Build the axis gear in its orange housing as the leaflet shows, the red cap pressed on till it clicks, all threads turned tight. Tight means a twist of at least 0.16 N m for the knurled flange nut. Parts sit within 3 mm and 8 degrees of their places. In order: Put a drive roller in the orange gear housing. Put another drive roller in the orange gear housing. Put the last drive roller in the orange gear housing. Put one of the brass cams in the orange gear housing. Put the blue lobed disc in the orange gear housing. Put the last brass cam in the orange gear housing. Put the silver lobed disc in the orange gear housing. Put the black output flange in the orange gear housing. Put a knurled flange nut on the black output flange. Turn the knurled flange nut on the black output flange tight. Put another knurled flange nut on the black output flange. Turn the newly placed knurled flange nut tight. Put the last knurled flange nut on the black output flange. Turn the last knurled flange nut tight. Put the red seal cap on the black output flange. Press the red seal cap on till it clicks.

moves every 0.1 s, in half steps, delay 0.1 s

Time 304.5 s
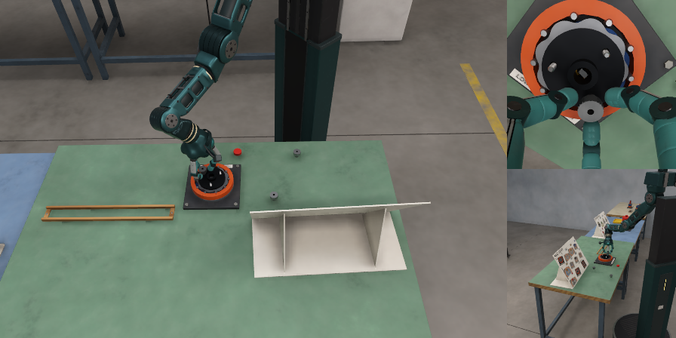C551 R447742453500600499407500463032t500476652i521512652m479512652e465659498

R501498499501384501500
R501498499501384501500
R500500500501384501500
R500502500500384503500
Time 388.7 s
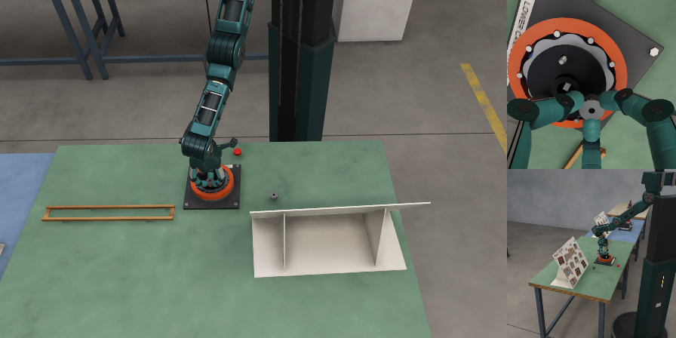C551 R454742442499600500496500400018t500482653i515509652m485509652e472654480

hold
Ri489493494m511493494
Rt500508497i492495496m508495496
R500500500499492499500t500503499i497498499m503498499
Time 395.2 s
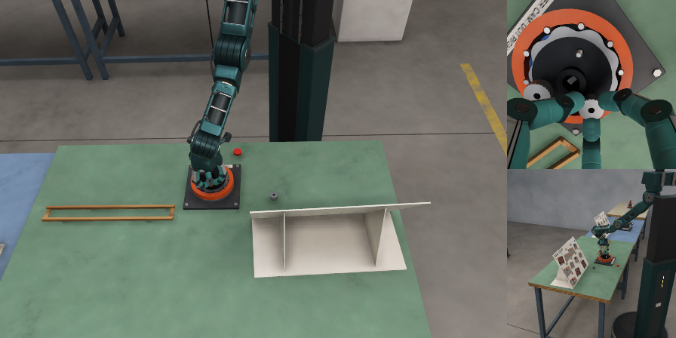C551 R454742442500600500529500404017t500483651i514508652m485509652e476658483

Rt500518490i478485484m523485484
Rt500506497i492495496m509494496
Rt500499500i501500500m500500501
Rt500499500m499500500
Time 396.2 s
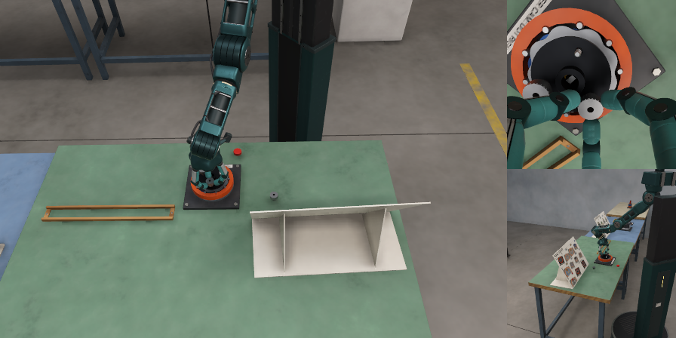C551 R454742442500600500529500404027t500478651i518510652m481511652e476658483

Rt500499501
Rt500499501m499501500
hold
R499496499499500501500t500496501i503502500m497502500
R499476493496498501500t500493501i506503500m494503500
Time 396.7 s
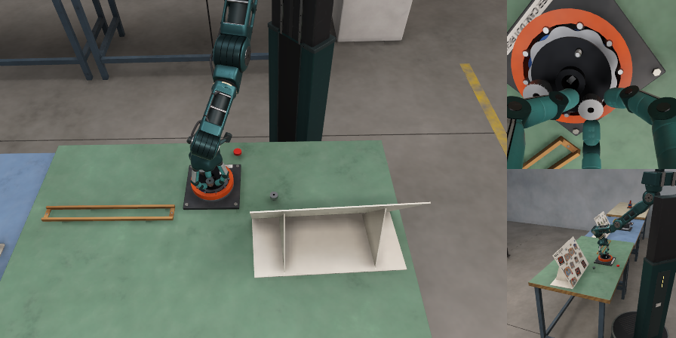C551 R454742442500600500529500404030t500477652i520512652m480512652e476658483

R503456486493492501500
R523448474487468504500t500496500
R545450466486442506500
R565462483499426504500
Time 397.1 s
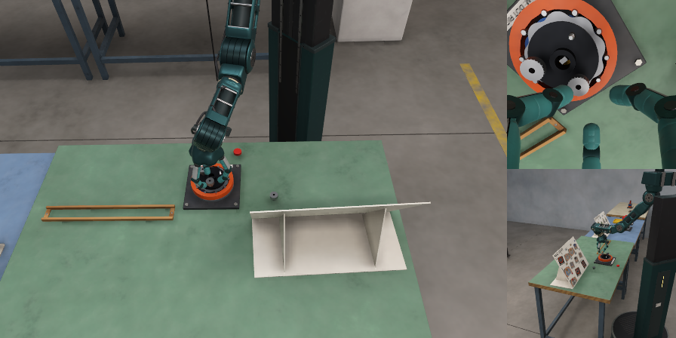C551 R456734438499600494539495408042t500470653i525515652m475515652e479663488

R576476503510422504500
R581494512513420501500
R581504510511420500500
R581510501507420501500
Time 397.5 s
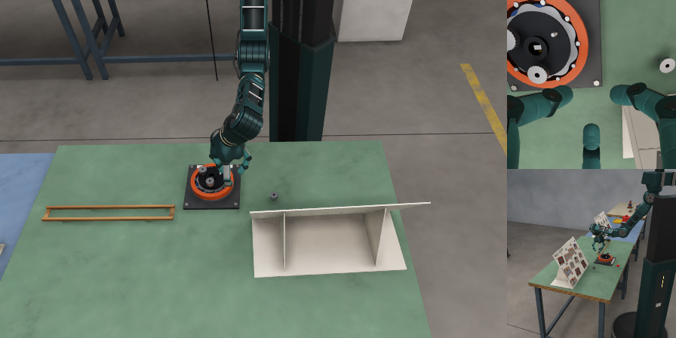C551 R473729437500600498587499450043t500470652i526515653m474515652e490669495

R582516494501420501500
R586528495500420500500
R586538498500422500500
R579552500500434500500
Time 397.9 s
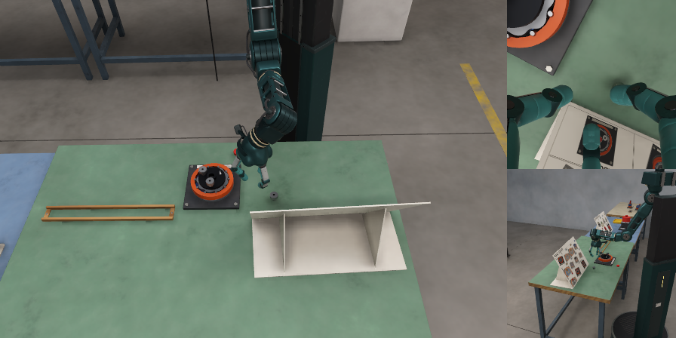C551 R492733437499600500600501509043t500470652i526515653m474515652e498673502

R565560503499448499500
R538554501499468499500
R514540500499488499500
R503522500499498499500
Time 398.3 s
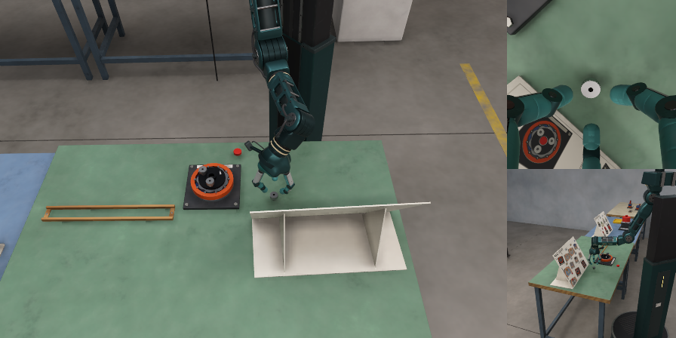C551 R503745437499600500591501541043t500470652i526515653m474515652e502675507

hold
hold
R500500500
hold
R500502500
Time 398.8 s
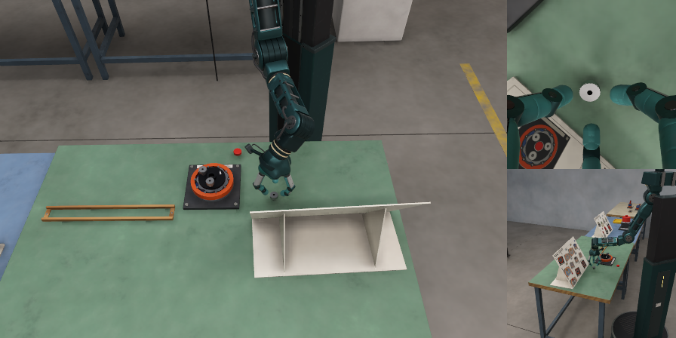C551 R503747437500600500591501541043t500470652i526515653m474515652e502675506

R497514500
R496528499
R497534497
R499532499500498500500
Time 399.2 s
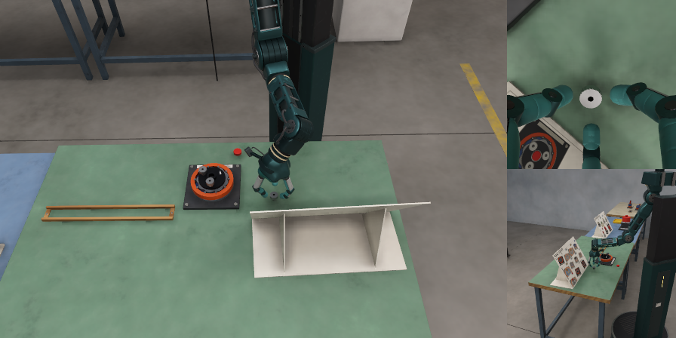C551 R503751437500600500591500541043t500470652i526515653m474515652e502674506

R499528501
R499522501
R500512500
hold
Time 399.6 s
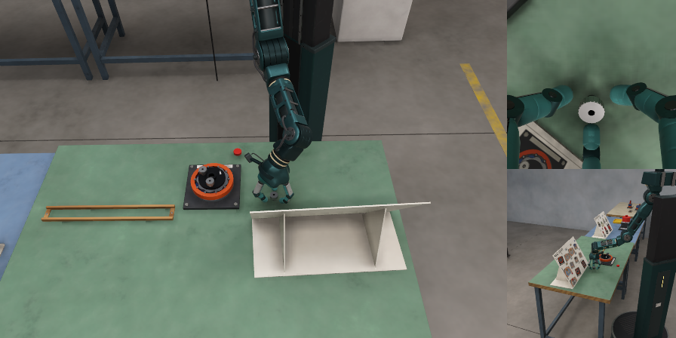C551 R503756437500600500591500542043t500470652i526515653m474515652e503673503

hold
Rt500503500i497499500m502499500
Rt500505500i496497500m504498500
hold
Rt500505500i496497500m504498500
Rt500505500i496497500m504498500
